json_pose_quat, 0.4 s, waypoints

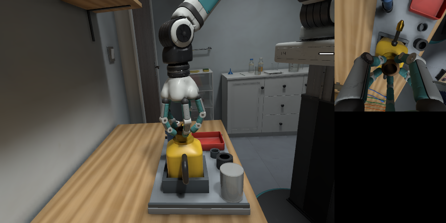R 670 166 195, 0 0 -100, -57 82 0, 42, tips 0 -28 147, 28 -9 147, 17 24 147, -17 23 147, -27 -9 147. Camera 803 677 415, -17 -94 -30, -97 21 -9
{"arm": {"position": [0.670, 0.166, 0.195], "rotation": [0.001, 0.296, -0.955, 0.001], "gripper": 0.042, "thumb": [0.000, -0.028, 0.147], "index": [0.028, -0.009, 0.147], "middle": [0.017, 0.024, 0.147], "ring": [-0.017, 0.023, 0.147], "little": [-0.027, -0.009, 0.147]}}

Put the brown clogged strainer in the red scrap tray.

{"arm": {"position": [0.671, 0.166, 0.205], "gripper": 0.023, "thumb": [0.000, -0.014, 0.140], "index": [0.010, -0.003, 0.138], "middle": [0.006, 0.009, 0.138], "ring": [-0.007, 0.009, 0.139], "little": [-0.008, -0.003, 0.138]}}
